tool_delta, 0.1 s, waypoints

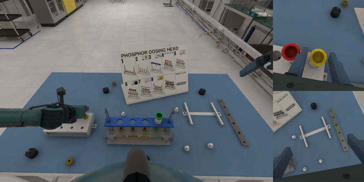R 400 245 321, 9 87 49, 99 0 -17, 110. L -263 491 379, 2 71 71, 100 -1 -2, 41. Base. Head 0 45. Camera 610, 0 70 71, 100 0 0

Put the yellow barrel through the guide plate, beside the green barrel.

R500500500 L496500504 B500500500 E503500
